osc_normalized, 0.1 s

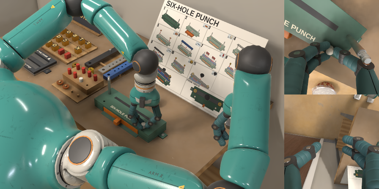R 381 -413 213, 0 0 -100, -25 97 0, 40, tips 0 -29 146, 12 28 146, -12 28 146. L 392 -95 52, 0 1 -100, 52 -85 0, 3, tips 0 10 145, 12 -11 146, -12 -9 146. Base. Camera -252 -721 909, 55 54 -64, 71 -71 1

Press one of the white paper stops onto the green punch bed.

[0.000, 0.000, 0.000, 0.000, 0.000, 0.000, 0.36, 0.000, 0.000, 0.000, 0.000, 0.000, 0.000, 0.000, 0.000, 0.000, 0.000, -0.001, -0.007, 0.000, 0.000, 0.000, 1.00, 0.000, -0.014, -0.009, 0.000, 0.017, -0.005, 0.000, 0.007, -0.004, 0.000, 0.000, 0.000]
